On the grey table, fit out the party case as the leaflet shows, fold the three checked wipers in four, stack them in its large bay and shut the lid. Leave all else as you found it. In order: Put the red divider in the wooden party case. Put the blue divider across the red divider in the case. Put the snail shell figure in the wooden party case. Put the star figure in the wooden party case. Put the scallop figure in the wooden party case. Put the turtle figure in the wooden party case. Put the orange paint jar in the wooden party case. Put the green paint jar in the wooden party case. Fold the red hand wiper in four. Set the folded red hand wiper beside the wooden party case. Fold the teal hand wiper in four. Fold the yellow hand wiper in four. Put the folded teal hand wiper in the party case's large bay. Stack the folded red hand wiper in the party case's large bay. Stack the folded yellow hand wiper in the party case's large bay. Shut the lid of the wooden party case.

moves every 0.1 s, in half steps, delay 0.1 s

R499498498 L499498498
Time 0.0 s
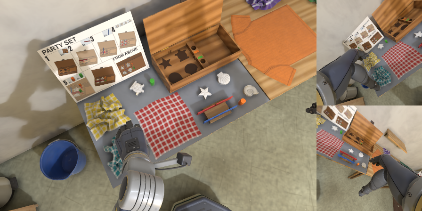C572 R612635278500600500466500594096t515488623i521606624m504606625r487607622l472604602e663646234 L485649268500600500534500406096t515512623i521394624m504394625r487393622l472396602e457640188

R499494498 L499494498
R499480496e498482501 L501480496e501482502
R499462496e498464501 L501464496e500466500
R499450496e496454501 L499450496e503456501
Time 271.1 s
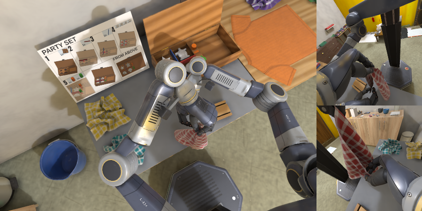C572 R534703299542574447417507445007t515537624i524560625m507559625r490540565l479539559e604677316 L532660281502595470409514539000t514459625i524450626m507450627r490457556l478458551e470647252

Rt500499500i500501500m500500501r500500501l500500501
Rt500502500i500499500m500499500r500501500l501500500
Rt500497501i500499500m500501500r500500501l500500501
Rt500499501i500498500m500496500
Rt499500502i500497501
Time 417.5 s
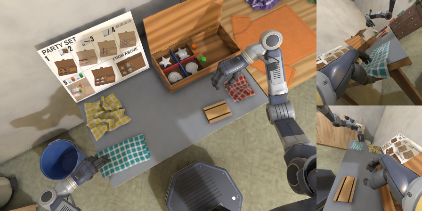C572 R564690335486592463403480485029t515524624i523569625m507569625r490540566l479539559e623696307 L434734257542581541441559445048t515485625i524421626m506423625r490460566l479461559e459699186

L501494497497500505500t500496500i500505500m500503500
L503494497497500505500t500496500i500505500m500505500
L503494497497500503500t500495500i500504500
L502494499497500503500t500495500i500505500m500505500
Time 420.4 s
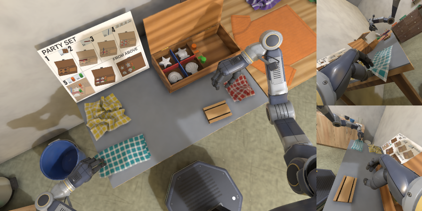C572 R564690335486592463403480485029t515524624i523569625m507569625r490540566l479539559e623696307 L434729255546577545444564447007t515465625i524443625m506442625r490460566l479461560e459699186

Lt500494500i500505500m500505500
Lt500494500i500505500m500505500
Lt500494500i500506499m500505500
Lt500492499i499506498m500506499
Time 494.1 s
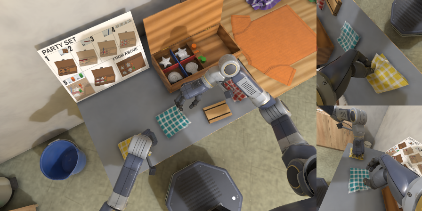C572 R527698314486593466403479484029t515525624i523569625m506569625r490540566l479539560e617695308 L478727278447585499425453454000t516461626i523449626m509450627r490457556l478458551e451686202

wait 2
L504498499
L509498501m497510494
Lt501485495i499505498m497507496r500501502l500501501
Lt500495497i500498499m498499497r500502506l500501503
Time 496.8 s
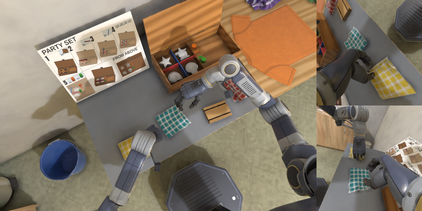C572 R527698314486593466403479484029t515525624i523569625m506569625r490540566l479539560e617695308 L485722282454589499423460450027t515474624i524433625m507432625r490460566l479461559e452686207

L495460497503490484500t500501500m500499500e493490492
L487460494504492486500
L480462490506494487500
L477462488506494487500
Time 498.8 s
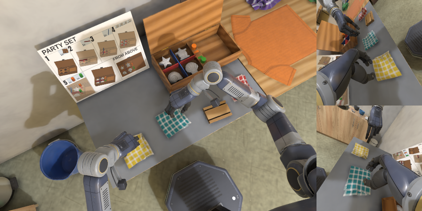C572 R517706309495598479406488467032t515524624i523570625m506570625r490540566l479539560e610693310 L466702270484599505423491436029t514475624i524431625m507431625r490460566l479461559e451687189

R469528481516484497500 L464494474501498491500e503502478
R469530481515484495500 L469494476502498493500
R471534482515486495500 L477496482501498496500
R476536483513490496500 L486498488
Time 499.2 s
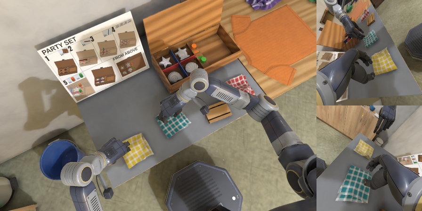C572 R510713305500599490411496455032t515523624i523571625m506571625r490540566l479539560e603691310 L458701265489599506424496435029t514475624i524431625m507431625r490460566l479461559e452688183

R476536485511492496500 L494498494499500498500
R478538484511492496500
R481540487511492496500
R486540488510494497500
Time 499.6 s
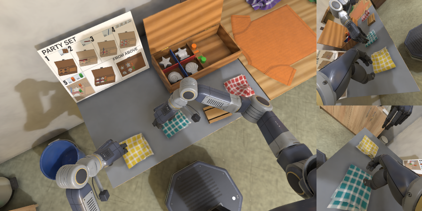C572 R504722303504600499414503449032t515523624i523571625m506571625r490540566l479539560e597691309 L456701264491599506424497435029t514475624i524431625m507431625r490460566l479461559e452688182

R491538492506496500500e492506494
R497534497e501508496
R502526499
R504518499
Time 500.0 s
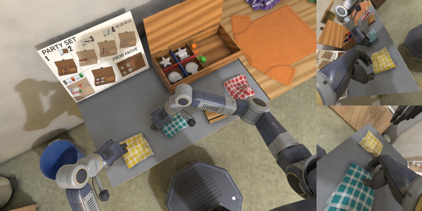C572 R502730301505600503416506447032t515523624i523571625m506571625r490540566l479539560e595693308 L456701264491599506424497435029t514475624i524431625m507431625r490460566l479461559e452688183

hold
R502502499 L502498499
hold
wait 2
R504498501499500503500
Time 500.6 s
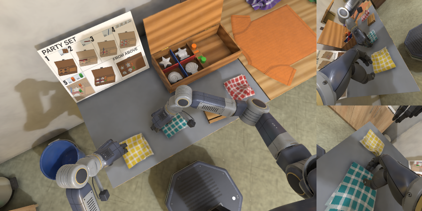C572 R502732301504600503416505447032t515523624i523570625m506571625r490540566l479539560e595694307 L456701264491599506424497435029t514475624i524431625m507431625r490460566l479461559e452688183

R507500502497500503500t500504500i500498500m500498500r500500499l500500499
R507500502t501509499i500496500m500496499r500500497l500500498
R507500502t500502500i500497500m500497500r500500501l500500501
Rt500501500i500499500r500500501l500500501
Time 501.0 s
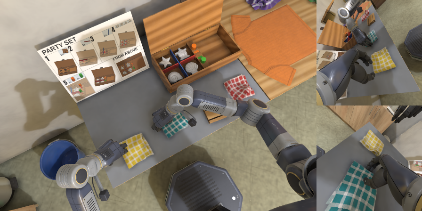C572 R503732302503600502415504447024t516528624i523568625m506568625r490540564l479539558e596695307 L456701264491599506424497435029t514475624i524431625m507431625r490460566l479461559e452688183

R506498500t500505499i500497499m500497499r500501500l500500499
Rt501511497i500494498m500494498r500500497l501500497
R504500501502500499500t501511497i499494499m500494498r500500497
R504500501t500508498i499496499m500496499r500500497l501501497
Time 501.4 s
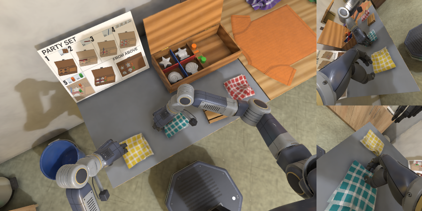C572 R504732302503600502415504447013t516535622i523563624m506563624r490540564l479539557e597695307 L456701264491599506424497435029t514475624i524431625m507431625r490460566l479461559e452688183

Ri500497500m500497500r500500497
Rt500503500r500500497l500500498
Ri500498500m500498500r500500497l500500498
Rt500500501l500501498
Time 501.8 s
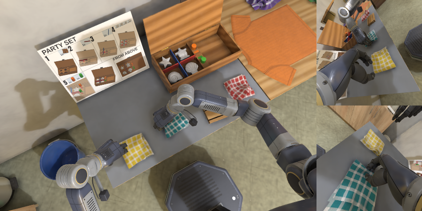C572 R504732302504600502416504447004t516541621i523560624m506560623r490540560l479539555e597695307 L456701264491599506424497435029t514475624i524431625m507431625r490460566l479461559e452688183

Rt500497501i500499500r500501497l500501498
Rt499496502i500500501m500501501
Rt499495502i501501501r500502499l500501499
Rr500501501l500500501
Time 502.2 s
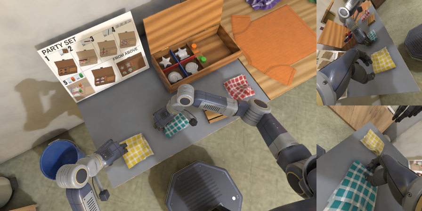C572 R504732302504600502416504447007t516537623i523560625m506560624r490541557l478541552e597695307 L456701264491599506424497435029t514475624i524431625m507431625r490460566l479461559e452688183

Rm500500501r500500503l500500502
Rl501499503
Rr500499503
Ri500499500l500499502
R502498499501500497500t500503500i499498500m500498500
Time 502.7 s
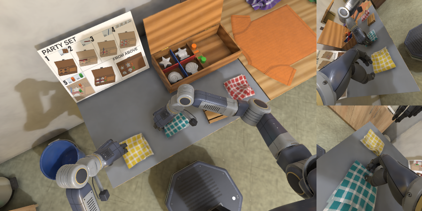C572 R504732302504600502416504447009t515536623i524560625m506560625r491541561l479540555e597695307 L456701264491599506424497435029t514475624i524431625m507431625r490460566l479461559e452688183

Rt501507498i499496499m500496498r499501499l500500499
R504500499501500497500t501511496i499494498m500494497r499501498l501501498
Rt501510497m500495498r500500497
R502498499502500499500r500501497l500501498
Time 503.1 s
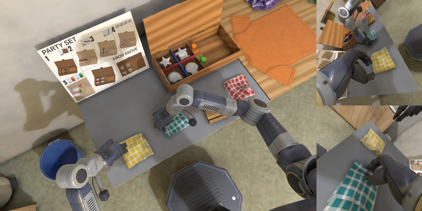C572 R504732302506600503416506447000t516542622i523556624m506556623r490541560l479540554e596694307 L456701264491599506424497435029t514475624i524431625m507431625r490460566l479461559e452688183

Rl500501498
Ri499496499m499496499r500501498l500501498
Ri499495499r500501498
Rt500507497
Rm500496498l500500499
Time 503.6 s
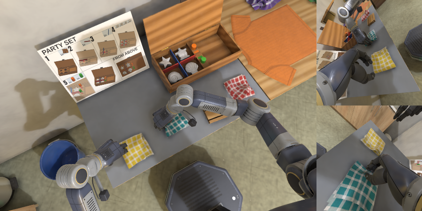C572 R504732303506600504416507447000t516542622i523556624m506555624r490543557l478542552e596694307 L456701264491599506424497435029t514475624i524431625m507431625r490460566l479461559e452688183

Rt501508497i500495498
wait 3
R504492501
R507484502
R507476502
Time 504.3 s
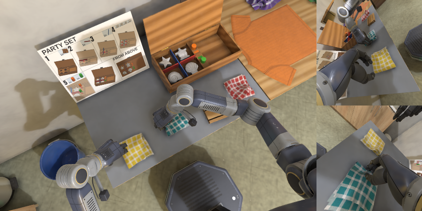C572 R504731303506600504416507447000t516542622i524555624m506555624r490543556l478542551e596694307 L456701264491599506424497435029t514475624i524431625m507431625r490460566l479461559e452688183

R507470502499500503500
R510468505
R513468506497502503500
R513468506
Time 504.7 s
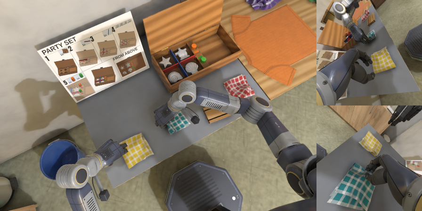C572 R506725304505600503415505447000t516542622i524555624m506555624r490543556l478542551e597692308 L456701264491599506424497435029t514475624i524431625m507431625r490460566l479461559e452688183

R515468508499502503500
R515468508499500503500
R514470506497500503500e511486509
R513472506e511488507
